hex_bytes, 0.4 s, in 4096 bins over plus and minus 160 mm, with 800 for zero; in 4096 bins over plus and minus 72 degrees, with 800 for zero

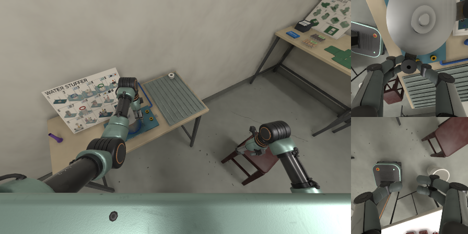R 346 684 228, -1 100 1, 100 0 7, 26, tips 0 -22 130, 12 21 131, -12 21 131. L -212 695 465, 0 100 0, -22 1 98, 23, tips 0 21 145, 12 -18 147, -12 -21 146. Base. Head 0 57. Camera 1654, 0 84 54, 100 0 0

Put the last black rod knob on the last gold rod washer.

800800800800800800CB08008008008008008008008008008008008007FA7FD685C8C8008B883480075483580075682A800800800800800
